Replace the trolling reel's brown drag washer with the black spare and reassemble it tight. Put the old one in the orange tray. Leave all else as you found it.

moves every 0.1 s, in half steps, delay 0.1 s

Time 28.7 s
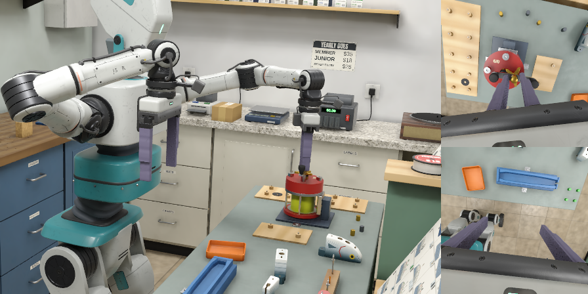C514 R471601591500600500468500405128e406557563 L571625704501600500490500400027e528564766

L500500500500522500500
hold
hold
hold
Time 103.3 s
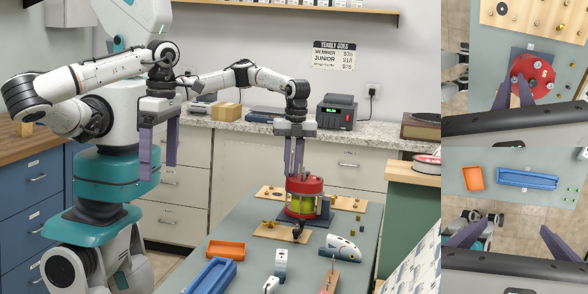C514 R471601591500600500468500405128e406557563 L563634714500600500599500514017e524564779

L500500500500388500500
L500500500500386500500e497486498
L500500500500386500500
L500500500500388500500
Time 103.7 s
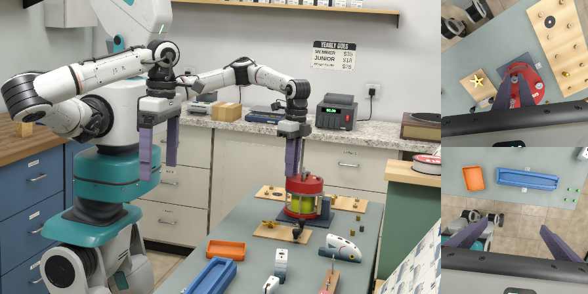C514 R471601591500600500468500405128e406557563 L563634715500600500553500585017e524562779

L500500500500388500500
L498500499500386500500e497486498
L498500499500386500500
L498500499500386500500
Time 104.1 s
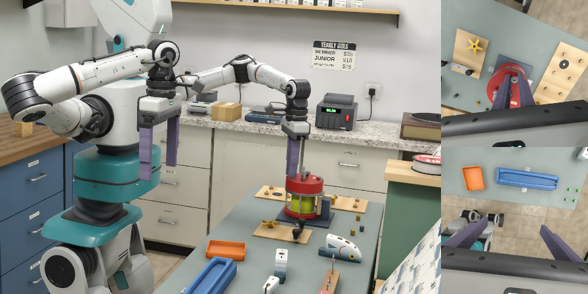C514 R471601591500600500468500405128e406557563 L563634715500600500470500595017e523560778

L498500499500386500500
L498500499500388500500e495484497
L498500499500388500500
L498500499500394500510
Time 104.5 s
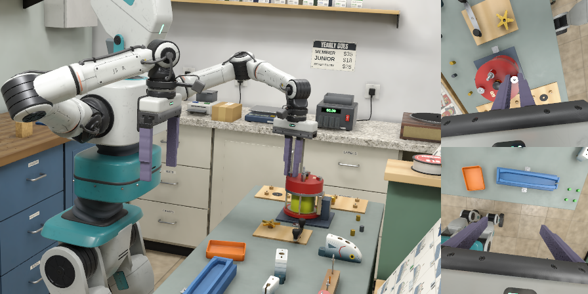C514 R471601591500600500468500405128e406557563 L563633715500600500412500548017e523557777

L500500500500434500500
hold
hold
hold
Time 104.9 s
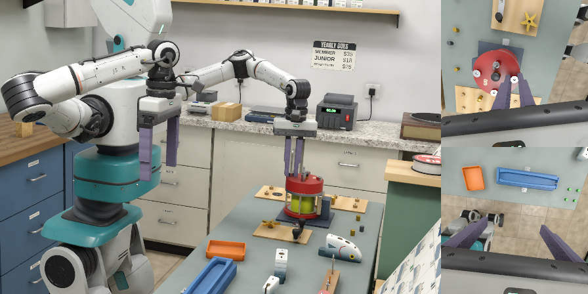C514 R471601591500600500468500405128e406557563 L563633715500600500400500499026e522556777

L500500500
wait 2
L500500500500548500500
L500500500500596500500
L500500500500612500500e502508504
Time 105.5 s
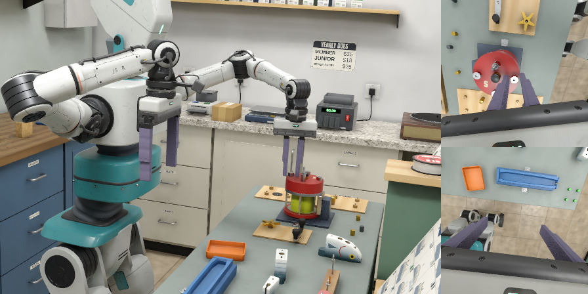C514 R471601591500600500468500405128e406557563 L563633714500600500401500515027e522556777

L500500500500612500500
L500500500500614500500
L500502500500614500500
L501500498498612499500
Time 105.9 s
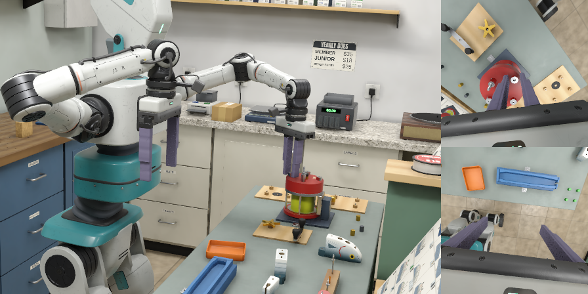C514 R471601591500600500468500405128e406557563 L562633715500600500447500585027e523559778

L500500500500612500500e501506503
L499500502500614500500
L500498500500614500500
L500500500500612500500
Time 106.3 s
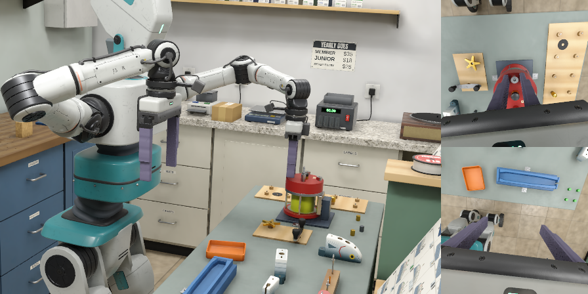C514 R471601591500600500468500405128e406557563 L562633714500600500530500595027e524561779

L500500500500612500500
L500500500500614500500e501508503
L500500500500614500500
L500500500500614500500
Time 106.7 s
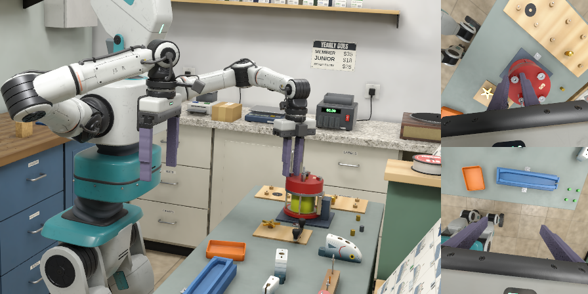C514 R471601591500600500468500405128e406557563 L562633715500600500588500548027e524564779

L500500500500614500500e502502497
L500502500500612500500
L500500500500612500500
L500500500502614501500
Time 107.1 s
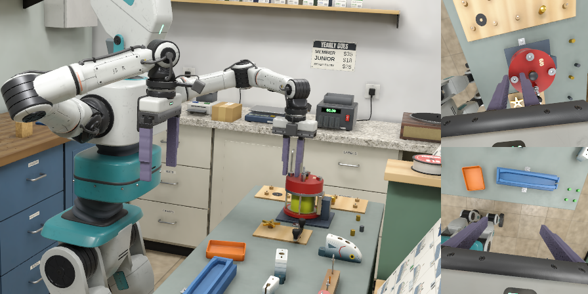C514 R471601591500600500468500405128e406557563 L563633714501600500589499454027e524565779

L500500500500614500500
L500500500500612500500e502506501
L500500500500612500500
L500500500500614500500
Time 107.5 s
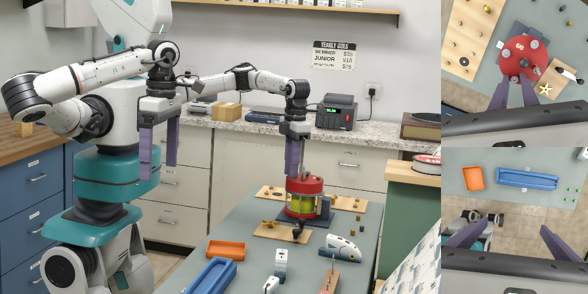C514 R471601591500600500468500405128e406557563 L563633715500600500533500405027e525568780

L500502500500606500481e501502498
L500500500500564500500
L500498500500522500500
hold
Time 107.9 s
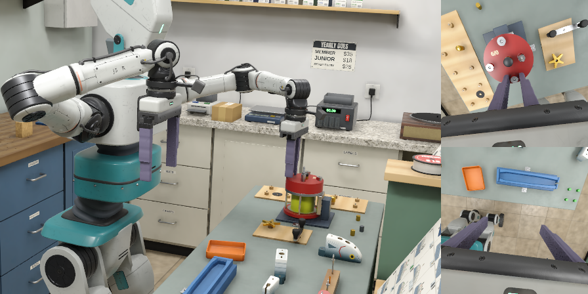C514 R471601591500600500468500405128e406557563 L563633715500600500453500412017e525568780

hold
hold
L500500500500450500500
L500500500500402500500
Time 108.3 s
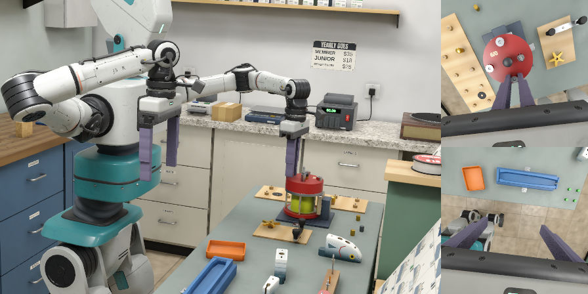C514 R471601591500600500468500405128e406557563 L563633715500600500456500410016e525568780

L500500500500388500500
L500500500500388500500
L500500500500388500500e499486494
L500500500500386500500
